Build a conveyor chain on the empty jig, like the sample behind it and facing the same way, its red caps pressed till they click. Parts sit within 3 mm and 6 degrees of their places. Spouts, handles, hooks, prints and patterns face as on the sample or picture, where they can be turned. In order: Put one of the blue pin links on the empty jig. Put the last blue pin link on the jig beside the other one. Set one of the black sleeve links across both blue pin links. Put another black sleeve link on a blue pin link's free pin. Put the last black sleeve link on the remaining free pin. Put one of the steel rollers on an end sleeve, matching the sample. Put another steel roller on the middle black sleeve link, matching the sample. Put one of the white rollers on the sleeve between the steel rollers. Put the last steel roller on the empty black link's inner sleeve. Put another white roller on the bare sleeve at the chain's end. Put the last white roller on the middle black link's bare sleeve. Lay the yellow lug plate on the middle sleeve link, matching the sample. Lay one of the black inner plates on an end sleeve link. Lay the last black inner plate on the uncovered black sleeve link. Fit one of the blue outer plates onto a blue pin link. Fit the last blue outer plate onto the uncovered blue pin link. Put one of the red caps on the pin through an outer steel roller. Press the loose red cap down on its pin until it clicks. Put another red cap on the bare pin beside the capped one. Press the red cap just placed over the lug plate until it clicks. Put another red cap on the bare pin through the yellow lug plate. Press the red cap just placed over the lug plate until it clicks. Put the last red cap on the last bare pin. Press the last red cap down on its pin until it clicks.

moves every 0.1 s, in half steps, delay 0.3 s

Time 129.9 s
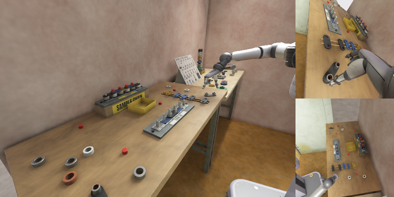C522 R599571459500599484400499494055t513493604i512585605m505537562r492534555e696520465

hold
R503504497
R504508496
R504516496
R504520496500500497500
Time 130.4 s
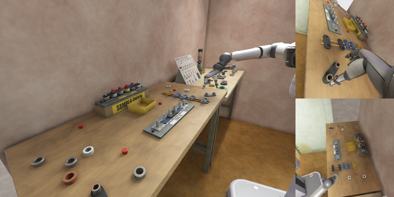C522 R599571459500599484400499494055t513493604i512585605m505537562r492534555e695520465

R503518497
hold
hold
hold
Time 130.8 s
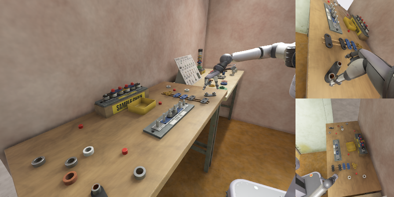C522 R600573459501599484400500494055t513493604i512585605m505537562r492534555e696520465

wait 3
R499506499
R500510500500502500500
R501520499
R501524499
R501530499
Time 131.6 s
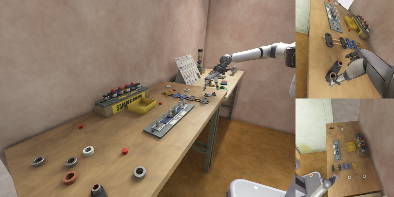C522 R600574459501599484400500494055t513493604i512585605m505537562r492534555e696521465

R500530500
R499528499
R499522499
hold
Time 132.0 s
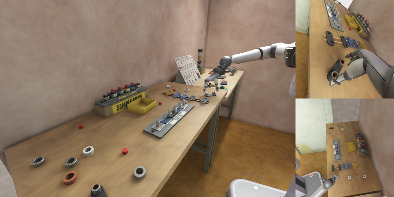C522 R600577459501599484400500495055t513493604i512585605m505537562r492534555e695521465

R500508497t499505500i500496500
hold
R500500497t499505500i500496500
Rt500504500i500496500
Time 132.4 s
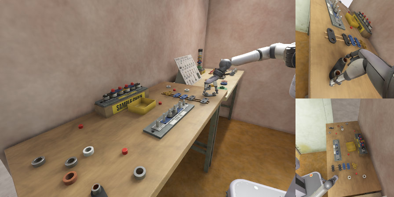C522 R600581459501599484400500495055t513493604i512585605m505537562r492534555e695521465

Rt500505500i500495500
Rt501500500i500498500
Rt500504501i500496501
Rt500509501i500492501m500500497r500500498
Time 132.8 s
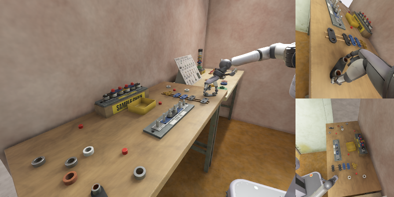C522 R600581459501599484400500495047t512498605i513580605m505537562r492534555e695521465

Rt500511501i500491501
Rr500500497
Ri501491501m500500497
R500498500r500500498
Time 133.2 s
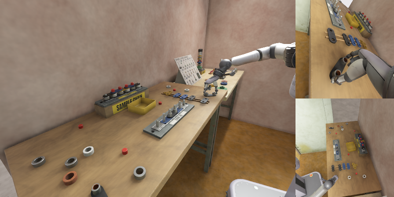C522 R600581459501599484400500495046t512499605i512578606m505537562r492534555e695521465

R500492500m500500497r500500498
R496478496
R488458489501496501500m500500497r500500498
R472440477501490501500
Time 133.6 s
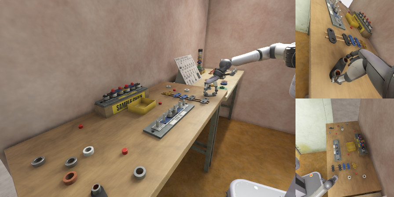C522 R600581459501599484400500495045t512500605i513578606m505537558r492534552e695521465

R450426462500480500500m500500498r500501498
R431424448500472500500
R415434435500466500500m500501498r500501498
R407452427500462500500
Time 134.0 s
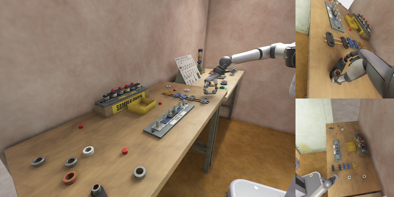C522 R598575458501599485400500493045t512500605i513578606m505537555r492534550e694521465

R402472423500460500500
R401486422500460500500e369508509
R401496422500460500500r500501499e368512501
R401500422500460500500
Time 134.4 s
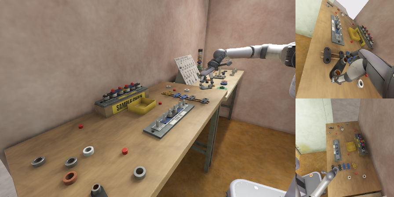C522 R586564448504599485403500476045t512500605i513578606m505538553r492535548e680521470

R401502422501458501500
R401500422501458501500
R401500422501460501500
R404500425499462501500e375508447
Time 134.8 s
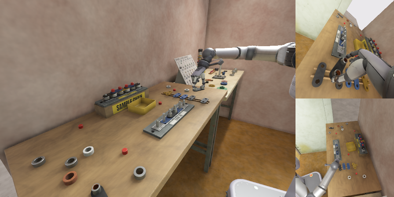C522 R570562435508599486411501454045t512500605i513578606m505538552r492536547e658523470

R411502429499464501500e384512439
R425502439499468501500
R443504453501476501500
R463508469501484501500
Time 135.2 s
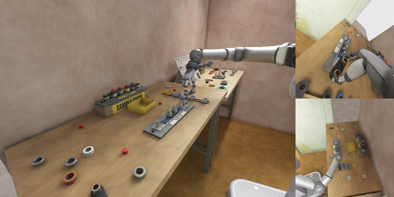C522 R553562423511599489425501434045t512500605i513578606m505538552r492536547e636523464

R481514482
R493516493
hold
hold
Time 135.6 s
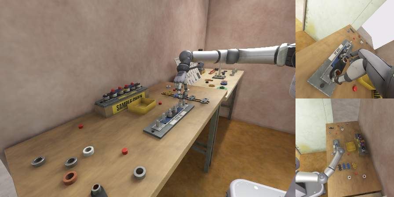C522 R542562414512599490436500423045t512500605i513578606m505538552r492536547e622525455

hold
hold
hold
hold
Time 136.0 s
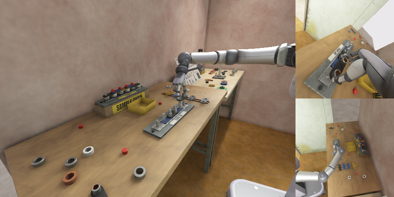C522 R541564413512599491437500422045t512500605i513578606m505538552r492536547e621525454

hold
R503502497500498500500t502509501i500491501
R504506496500492500500
R505510494500490500500
R503512494
R501514496
R501514499t499509500
R500514500
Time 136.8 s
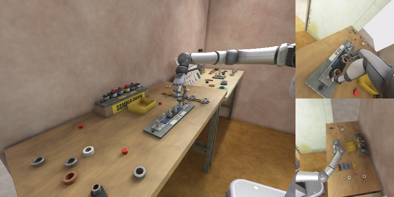C522 R542565413512599491440500420045t514500605i513578606m505538552r492536547e620526454

R500514500
R500514500
R501514499
R501514499
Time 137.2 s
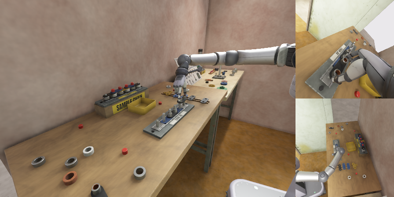C522 R542567413512599491441500419045t513500605i513578606m505538552r492536547e620527453

R501516499
R501516499
R501516499
R501514499
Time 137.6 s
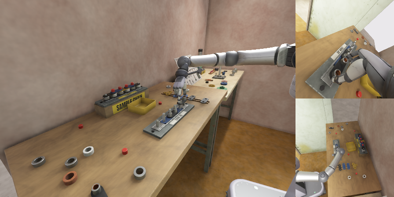C522 R542569413512599491441500420045t513500605i513578606m505538552r492536547e620527453

R501514499
R501514499
R500514500
R500516500
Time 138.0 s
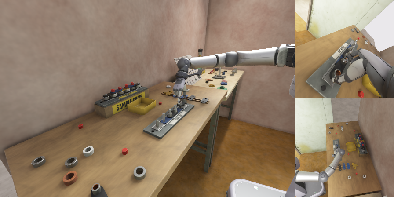C522 R542572413512599491441500420045t512500605i513578606m505538552r492536547e620528453

R501516499
R501516499e499510499
R501514499e499510499
R501512499e499508499
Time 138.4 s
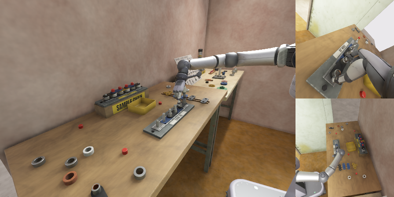C522 R542574413512599491441500419045t512500605i513578606m505538552r492536547e620529453

Re499508499
hold
hold
hold
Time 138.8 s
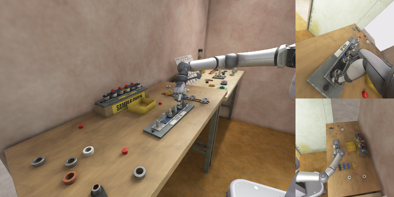C522 R542576413512599491441500419045t512500605i513578606m505538552r492536547e620531453

hold
Rt501505500i500496500
R501500499t501500500i500499500
Rt500498500i500501500
R500496500t500497500i500503500
R500484500t500496500i500503500
R500470497i500503500
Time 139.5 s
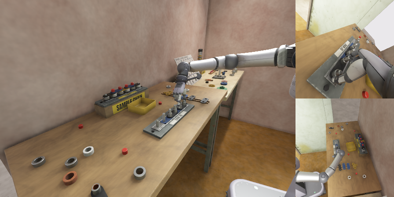C522 R542577413512599491441500419046t512500604i512579606m505538552r492536547e620532453

R501454496500498500500t500497500i500502500m500499504r500499503
R504448490500494500500t500498500i500502500m500499505r500498505
R512460475500482500500m500500505r500498506
R520478461500468500500i500501500m500500505r500499505
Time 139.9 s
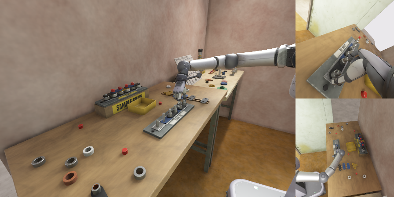C522 R542574413512599491441500420052t512496604i512583606m505538552r492536547e620530453

R526494448500458500500m500500505r500500504
R529498442500452500500
R530500438500450500500
R531502436500450500500m500500501e472508471
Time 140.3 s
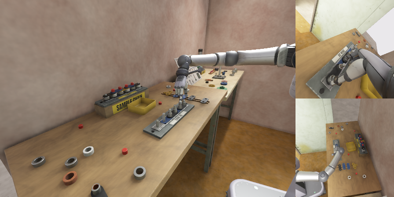C522 R544567410513599492448500415054t512494604i512584605m505537558r492534553e619527453

R531502436500450500500e473510470
R531502436499450499500
R533502438499450499500
R533502438500450500500
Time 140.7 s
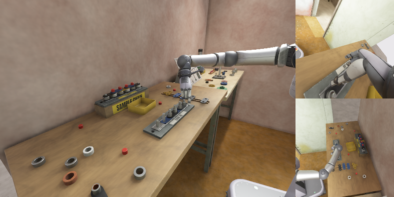C522 R548567402514599496470500405055t512493604i512585605m505537562r492534555e615527449

R533502438500450500500
R531502436501450499500
R531502436501450499500
R530502438500450500500e468502452
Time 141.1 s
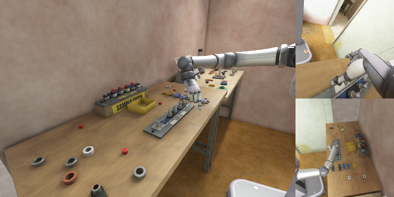C522 R554567390515599500502500400055t512494604i512585605m505537562r492534555e611528443

R533502438500450500500e470502450
R533502438500450500500e474506449
R533506438500450500500
R530512441500452500500
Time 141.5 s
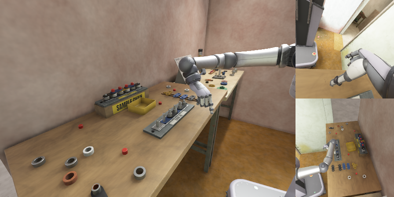C522 R559567380515599505531500405055t512494604i512585605m505537562r492534555e606528436

R524518454500462500500
R516522468500474500500
R511518483
hold
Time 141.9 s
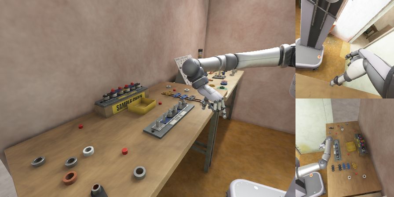C522 R565568370513599509557500418055t512494604i512585605m505537562r492534555e602529428

hold
hold
R500502500
hold
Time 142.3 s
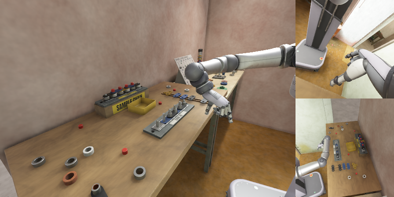C522 R567570366512599510566500425055t512494604i512585605m505537562r492534555e601529424

hold
hold
hold
R499502501
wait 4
B501502500
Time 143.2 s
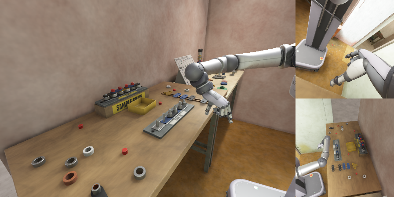C522 R567570366512599510566500424055t512494604i512585605m505537562r492534555e601529424

B505507500
R501502499 B509514500
B514522500
B518529500
B523536500
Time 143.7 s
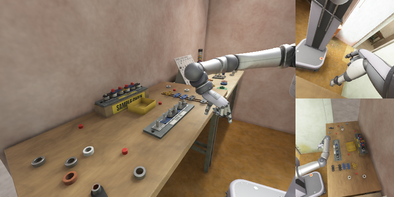C522 R566570366511599510566500424055t512494604i512585605m505537562r492534555e599529423

B526541499
B529546499
B532551500
B534555500
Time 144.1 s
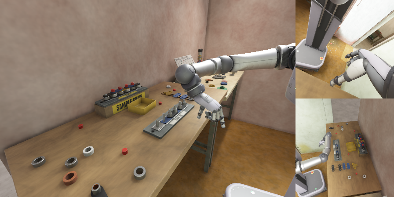C522 R554570358511599510566500424055t512494604i512585605m505537562r492534555e588529415

B536557499
B537558499
B537559500
B537558500
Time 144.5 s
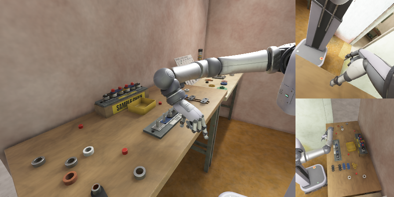C522 R532570344511599510565500424055t512494604i512585605m505537562r492534555e566529401

B536557500
B535555500
B532552499
B530547499
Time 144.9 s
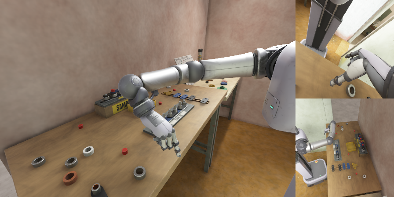C522 R507570327512599510565500424055t512494604i512585605m505537562r492534555e541529385

B527543500
B523537500
B519531500
B515524500
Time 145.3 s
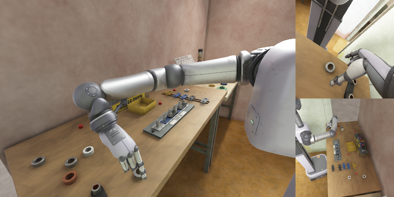C522 R485570312512599510565500424055t512494604i512585605m505537562r492534555e519529370

B511517500
B506509500
hold
hold
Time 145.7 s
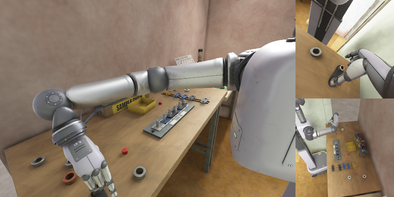C522 R471570303512599510565500424055t512494604i512585605m505537562r492534555e505529361

hold
hold
hold
R499504499
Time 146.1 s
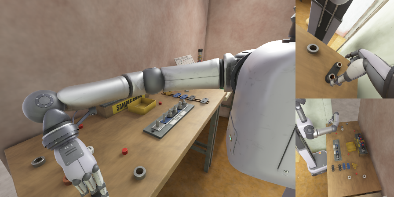C522 R469570302512599510565500424055t512494604i512585605m505537562r492534555e503529359

R498508496
R497516494500498500500
R498522496
R499520499
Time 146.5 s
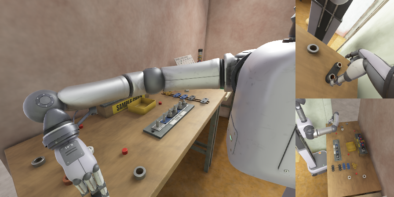C522 R469570302512599510565500424055t512494604i512585605m505537562r492534555e503529359

hold
hold
hold
hold
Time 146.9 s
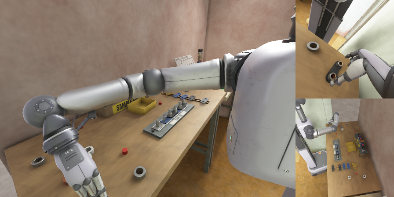C522 R468573301512599510566500425055t512494604i512585605m505537562r492534555e503530358

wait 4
R501502499
hold
hold
R501506499
R501510499500502500500
R499518499
R499524499
R499530499500502500500
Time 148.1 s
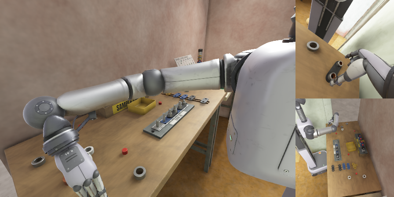C522 R468574301512599510566500425055t512494604i512585605m505537562r492534555e503531358

R500530500
R500528500
R500522500
hold
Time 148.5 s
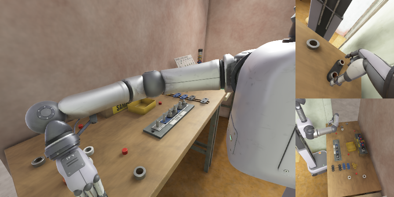C522 R468577301512599510565500424055t512494604i512585605m505537562r492534555e503532358

R501508499t500505500i500496500
Rt500506500i500495500
R501500499i500496500
R500500500t501500500i500496500
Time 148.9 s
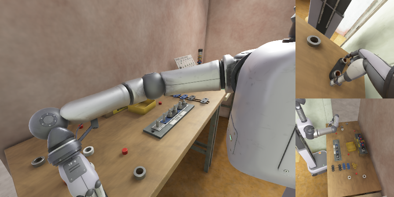C522 R468581301512599510565500424055t512494604i512585605m505537562r492534555e503533358

Ri500495500
Rt500503500i500499500
Rt500509501i500496501m500500499
Rt500514501i501492501m500500497r500500497
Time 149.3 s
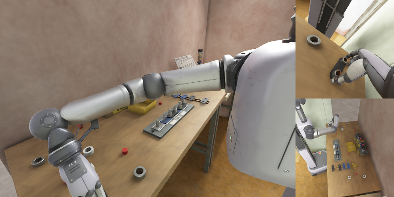C522 R468581301512599510565500424047t512498604i512580605m505537562r492534555e503533358

Rt501511501i501490501
Rm500500497
Rt500509501i500490501m500500497r500500498
R501498499r500500498e499506501
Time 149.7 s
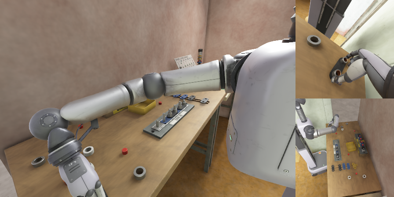C522 R468581301512599510565500424045t512500605i512579606m505537561r492534555e503533358

R501492499m500500497r500500498
R504476504500504500500
R508456512500508500500t501509500m500500498r500500498
R518438530500516500500m500500498
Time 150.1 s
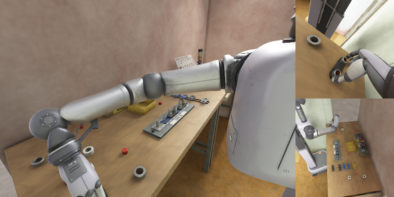C522 R468581301512599510565500424045t513500605i513578606m505537557r492534551e503534358

R530426553500528500500
R541426571500538500500m500501498r500501498e554476604
R550434582500544500500
R553452587500548500500
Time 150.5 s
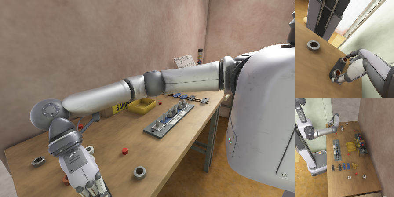C522 R469575303512599510562500421044t513500605i512578606m505537555r492534549e504531362

R556472590500550497500
R556488590500550497500
R556496590500550497500e611500589
R556500590500548500500e616504577
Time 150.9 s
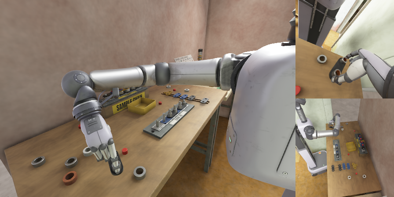C522 R476563315513599507542500409045t513500604i512578606m505538553r492535547e514528380

R556500590500548500500
R554500588500548500500
R554502588501550499500
R554502588501550499500
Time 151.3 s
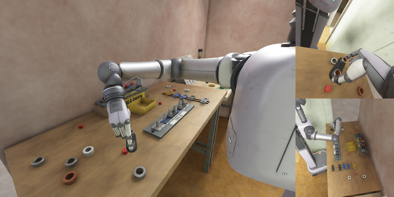C522 R485562331515599502514500401045t513500604i512578606m505538553r492535547e532527396

R555502591501550499500
R555502591500548500500
R553500590500548500500
R554500588500548500500
